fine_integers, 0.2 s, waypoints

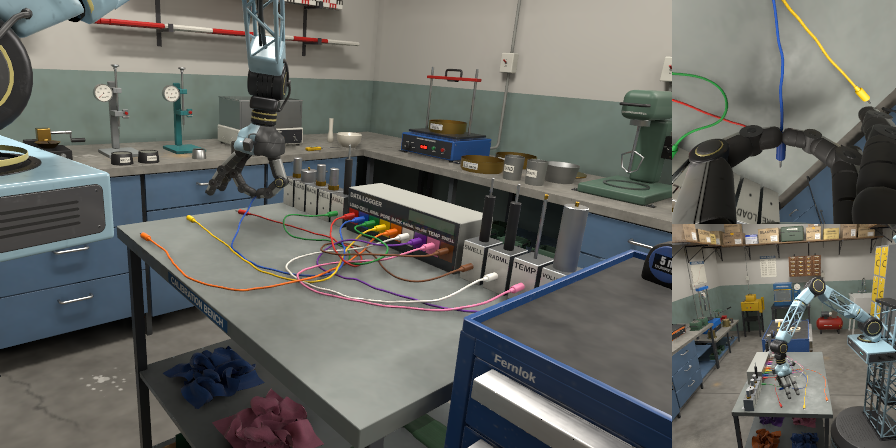R 715 252 924, -7 7 -100, -44 89 10, 0, tips 0 -14 158, 30 104 172, 0 7 160, -30 103 172. Base. Camera -106 -686 1242, 74 61 -29, 65 -76 6
71474,25209,92386,7021,-30071,-1330,0,0,-1403,15790,3034,10380,17187,0,739,16039,-3034,10265,17209,0,0,0

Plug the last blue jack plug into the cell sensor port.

73635,22210,91867,3024,-30764,-1392,0,0,-1192,15679,3034,10406,17207,0,283,15772,-3034,10415,17144,-2,0,0
